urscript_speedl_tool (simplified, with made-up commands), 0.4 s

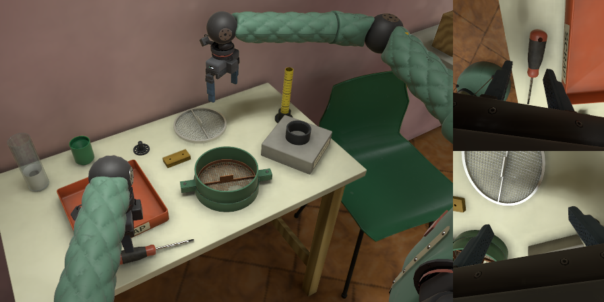R -16 777 1117, 0 100 0, 59 0 81, 110. L -237 835 593, 0 100 -1, -20 1 98, 46. Camera 940, 0 68 73, 100 1 0

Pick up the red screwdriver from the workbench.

right: speedl(in_tool([0.000, 0.000, 0.000, 0.00, 0.00, 0.00]), a=5)
right: rq_move(0)
left: speedl(in_tool([-0.022, 0.027, 0.030, 0.01, 0.02, -0.22]), a=5)
left: rq_move(147)
